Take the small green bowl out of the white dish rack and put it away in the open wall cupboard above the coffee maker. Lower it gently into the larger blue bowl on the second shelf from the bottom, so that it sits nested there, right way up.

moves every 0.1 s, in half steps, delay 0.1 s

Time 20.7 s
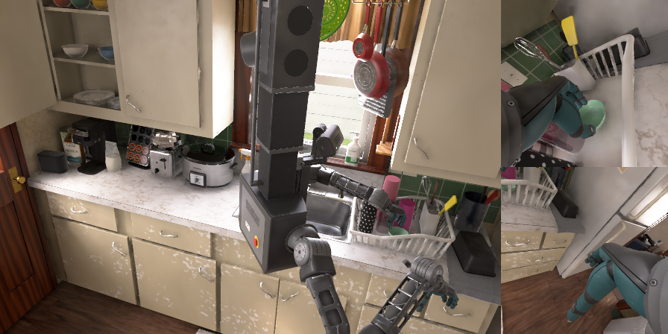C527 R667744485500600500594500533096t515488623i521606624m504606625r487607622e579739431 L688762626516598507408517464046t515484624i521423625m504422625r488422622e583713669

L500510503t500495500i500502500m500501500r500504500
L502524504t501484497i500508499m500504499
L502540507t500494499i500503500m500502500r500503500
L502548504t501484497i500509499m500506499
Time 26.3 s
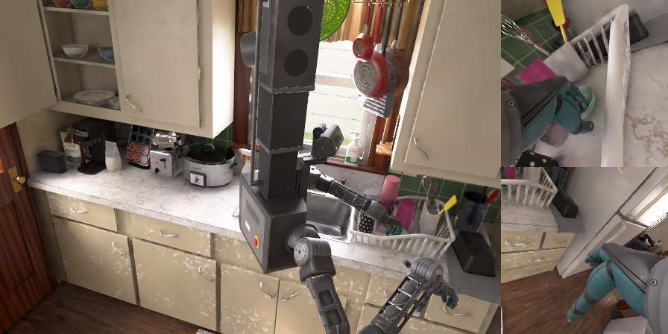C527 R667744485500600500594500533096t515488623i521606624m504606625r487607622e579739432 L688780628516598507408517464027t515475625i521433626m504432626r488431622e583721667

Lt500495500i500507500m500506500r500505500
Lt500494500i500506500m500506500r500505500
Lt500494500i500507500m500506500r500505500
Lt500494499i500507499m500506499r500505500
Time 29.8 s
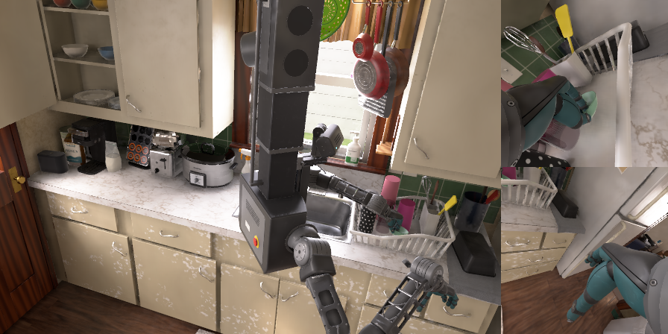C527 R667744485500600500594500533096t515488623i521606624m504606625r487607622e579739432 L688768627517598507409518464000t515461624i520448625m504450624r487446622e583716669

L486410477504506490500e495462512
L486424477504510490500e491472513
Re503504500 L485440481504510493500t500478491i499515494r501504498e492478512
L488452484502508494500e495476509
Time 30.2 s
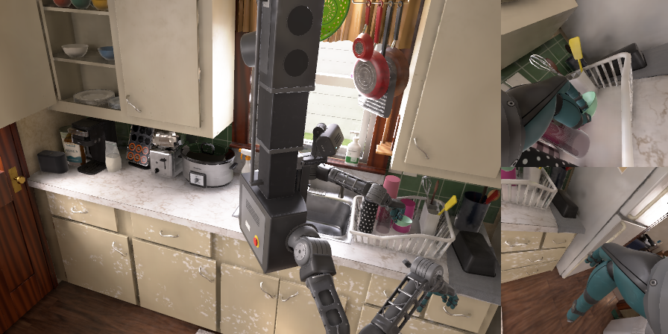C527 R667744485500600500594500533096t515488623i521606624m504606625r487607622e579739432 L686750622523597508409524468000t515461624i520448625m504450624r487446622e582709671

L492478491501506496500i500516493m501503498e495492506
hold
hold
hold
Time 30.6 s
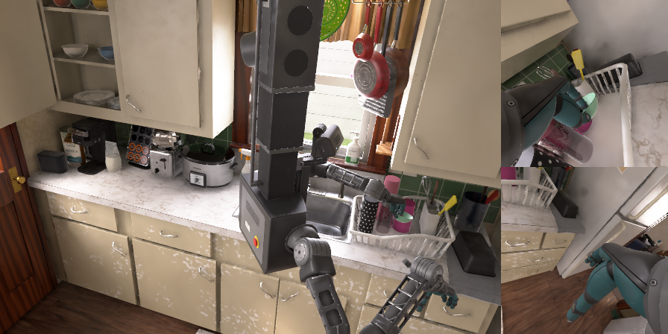C527 R667744485500600500594500533096t515488623i521606624m504606625r487607622e579739431 L684743620526596508408528472000t516461624i522447626m504449624r488446622e581706673

hold
hold
hold
hold
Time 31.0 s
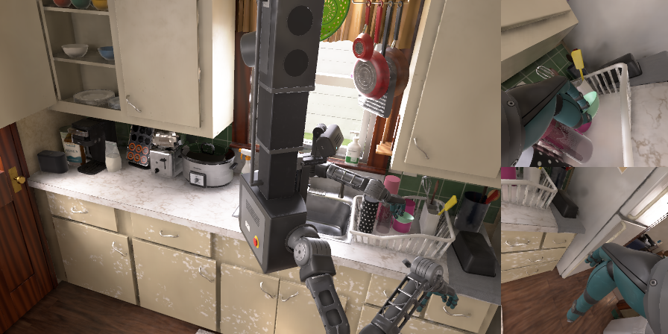C527 R667744485500600500594500533096t515488623i521606624m504606625r487607622e579739432 L684744620526596508408527472000t516461624i523448626m505450624r488446622e581706672

hold
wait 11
L491478492501506496500
L482454481502512491500
L470430474503520487500
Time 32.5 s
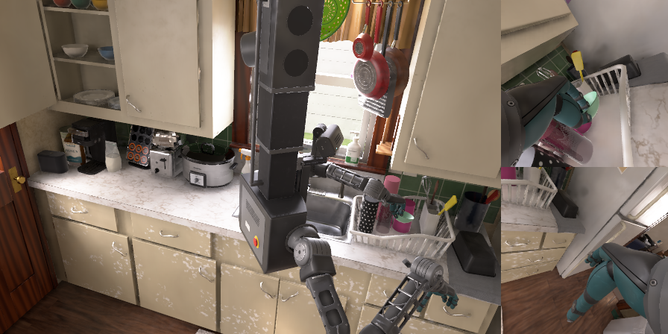C527 R667744485500600500594500533096t515488623i521606624m504606625r487607622e579739432 L683741619528596508408529474000t516461624i523448626m505450624r488446622e581706673

L458418469503528487500e469472532
L444410470502534486500e457466540
Re500500500 L434410472502536486500e450468544
L425414479501536490500e443474546
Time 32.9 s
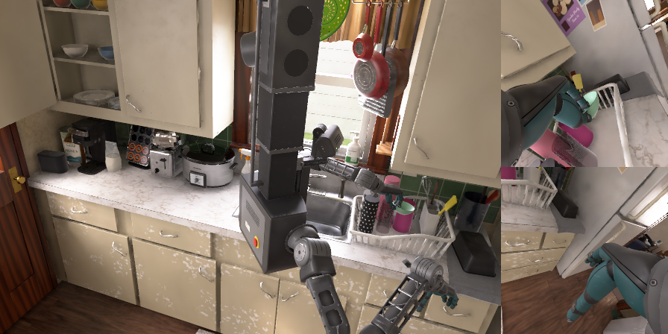C527 R667744485500600500594500533096t515488623i521606624m504606625r487607622e579739431 L674725613539592503408539493000t516461624i523448626m505450624r488446622e575700679

L418414484500536494500e439470545
L415424494498534499500
L409426503498532499500
L406432510499530502500
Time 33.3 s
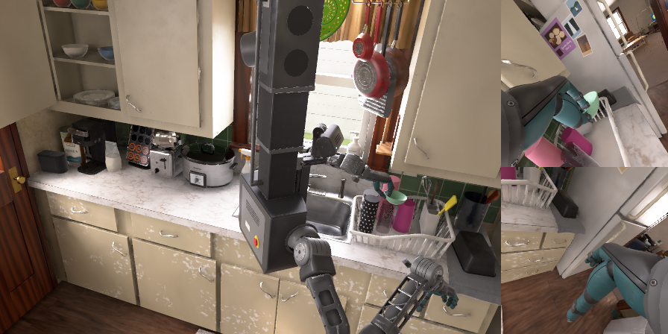C527 R667744485500600500594500533096t515488623i521606624m504606625r487607622e579739432 L658708610542591493411542515000t516461624i523448626m505450624r488446622e563695688

L403436516499528502500t499478491i496516492m500502499
L402438523499524502500
L401442530499520502500
L402446536499518502500e404494527
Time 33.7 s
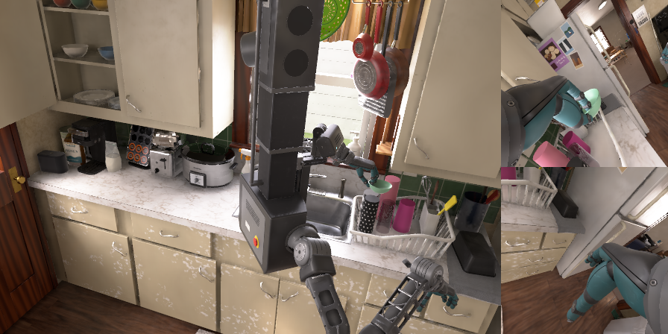C527 R667744485500600500594500533096t515488623i521606624m504606625r487607622e579739432 L638696614540590486415543531000t518464625i527451624m504450623r488444622e547693696

L403450540500516503500
L409452543502512501500
L416458541499510502500
L433468534499508502500
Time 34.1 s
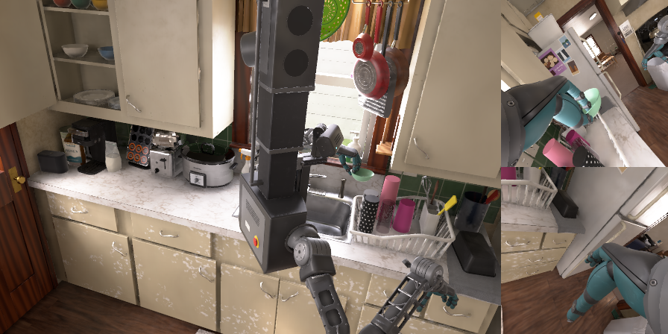C527 R667744485500600500594500533096t515488623i521606624m504606625r487607622e579739432 L619686621539591482418543539000t517464625i526451624m504450623r488444622e529693700

L449476527t497475489i493514493m500501500r501506497
L471486517
L489494506500502500500
Lt499476490i497514493m500502499
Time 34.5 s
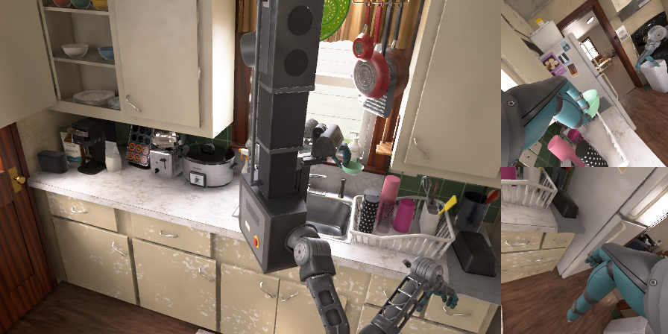C527 R667744485500600500594500533096t515488623i521606624m504606625r487607622e579739432 L610682626538591481419542541000t516462624i522449625m504450624r488445621e518694701

hold
hold
hold
hold
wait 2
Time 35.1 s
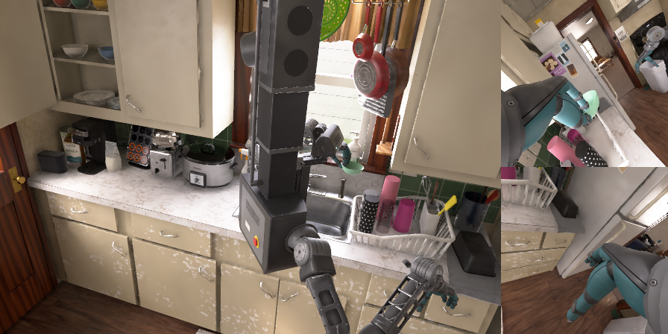C527 R667744485500600500594500533096t515488623i521606624m504606625r487607622e579739432 L610682626538591481420542542000t515462624i522449625m504450624r488445621e518694701

Lt500477490r500504498
hold
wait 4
R500498500 L500498500
R500492500e500492500 L500492500e498490499
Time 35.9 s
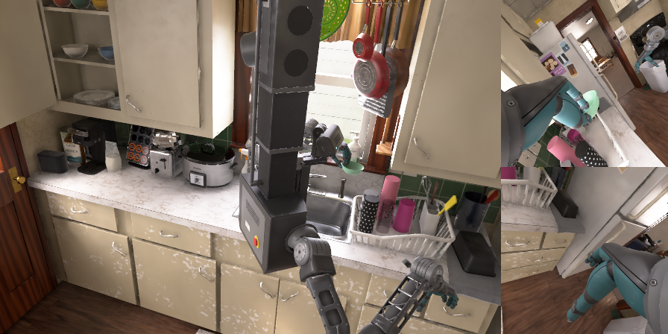C527 R667744485500600500594500533096t515488623i521606624m504606625r487607622e579739432 L610682626538591481420542542000t515462624i522449625m504450624r488445621e518694701

R500482500e500482500 L500482500e498480499
R500472500e500470500 L499470502e497470500
R500462500e500462500 L499462502e500462500
R500452500e500454500 L502452501e503454500
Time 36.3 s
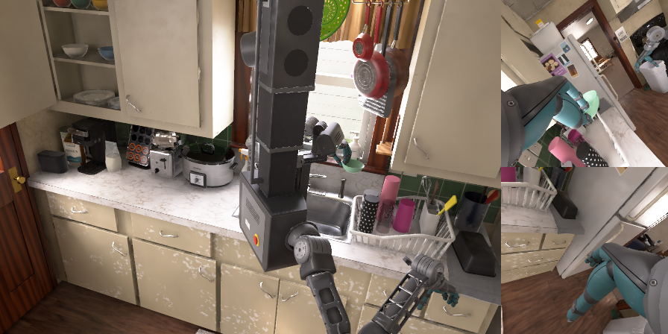C527 R667741485500600500594500533096t515488623i521606624m504606625r487607622e579736431 L610678626538591481420542542000t515462624i522449625m504450624r488445621e518691701

R500444500e503448500 L502444501e506448500
R500444500e504448498 L500442500e506448500
R500450500e503452500 L500450500e503452500
R500454500e500454500 L500456500e500454500
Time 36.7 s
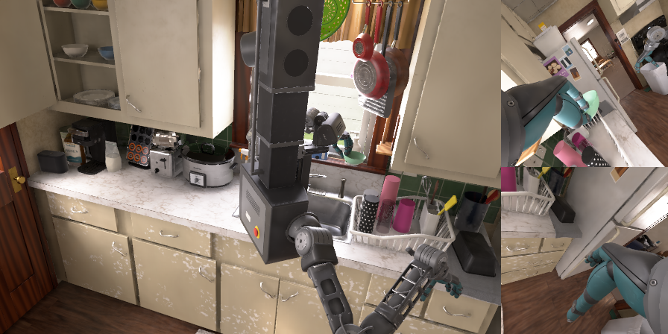C527 R666730485500600499594500533096t515488623i521606624m504606625r487607622e579726431 L610667626538591481420542542000t515462624i522449625m504450624r488445621e518681701

R500452500e500452500 L500452500e500452500
R500454500e500454500 L500454500e500452500
R500454500e500454500 L500454500e500454500
R500454500e500454500 L500454500e500454500
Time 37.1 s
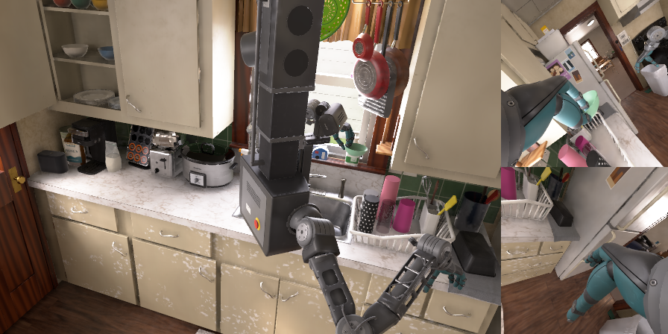C527 R666721485500600500594500533096t515488623i521606624m504606625r487607622e580716431 L610659626538591481420542542000t515462624i522449625m504450624r488445621e518672701

R500452500e500452500 L500452500t501477490m500503498r500503498e503452500
R500454500e500452500 L500452500e500452500
R500454500e500454500 L500452500e500452500
R500458500e500456500 L500458500e498454499
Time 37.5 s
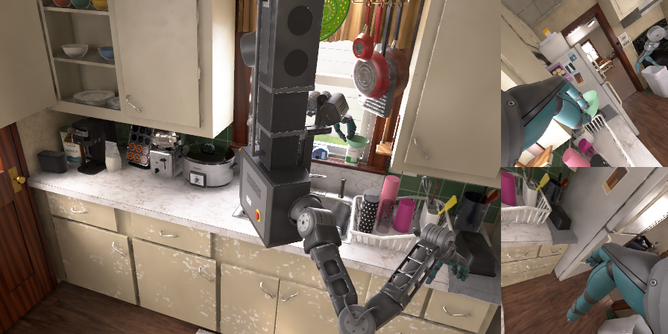C527 R666712485500600500594500533096t515488623i521606624m504606625r487607622e580707431 L610650626538591481420542542000t516462624i522449625m504450624r488445621e518662701

R500458500e500458500 L500458500e500456500
R500458500e500458500 L498458499e500458500
R500456500e500458500 L500456500e502458501
R502456501e500456500 L500458500e500456500
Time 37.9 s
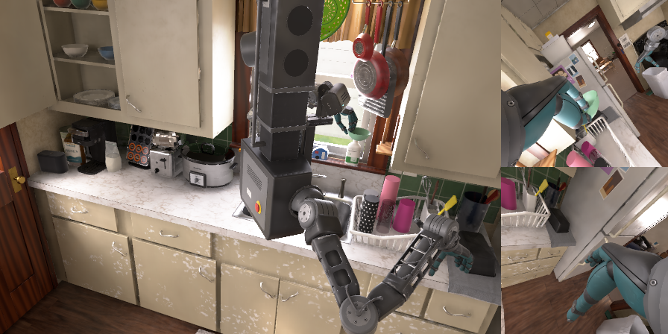C527 R666703485500600500594500533096t515488623i521606624m504606625r487607622e580698431 L610641626538591481420542542000t516462624i522449625m504450624r488445621e518654701

R500456500e500454500 L500456500e500454500
R500454500e500454500 L500454500e500454500
R500456500e500456500 L500454500e500454500
R500460500e499458502 L500460500e497456500
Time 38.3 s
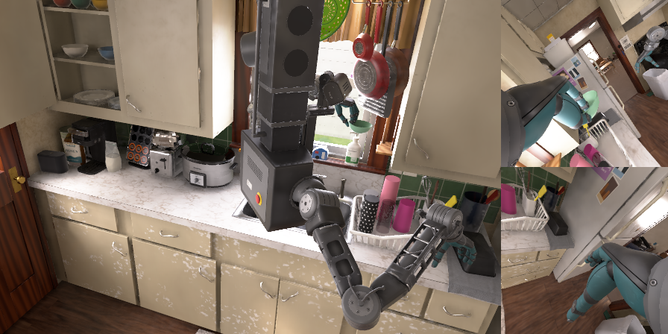C527 R666693485500600500594500533096t515488623i521606624m504606625r487607622e580689431 L610631626538591481420542542000t516462624i522449625m504450624r488445621e518645701

R500470500e494464500 L500470500r501502499e494462500
R500482500e496476502 L500482500e494474500
hold
hold
